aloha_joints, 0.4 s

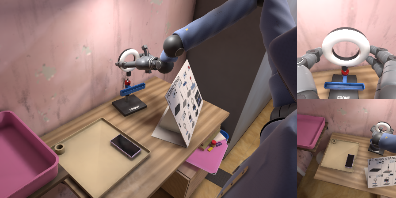R joints 136 45 -144 127 -47 -56 -101, 851 -358 299, 92 -20 -35, -22 -98 -1, 117, tips 0 -74 177, 15 66 178, -15 66 178. Torso joints 619. Base. Camera 120 462 851, 48 -66 -58, -77 -63 8
[2.370, 0.792, -2.522, 2.224, -0.812, -0.974, -1.765, 0.77, 0.000, -0.074, 0.177, 0.015, 0.066, 0.178, -0.015, 0.066, 0.178, 0.619, 0.000, 0.000, 0.000]

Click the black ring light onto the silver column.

[2.325, 0.832, -2.486, 2.203, -0.770, -0.989, -1.861, 0.67, 0.000, -0.044, 0.178, 0.015, 0.043, 0.178, -0.015, 0.043, 0.178, 0.619, 0.000, 0.000, -0.001]
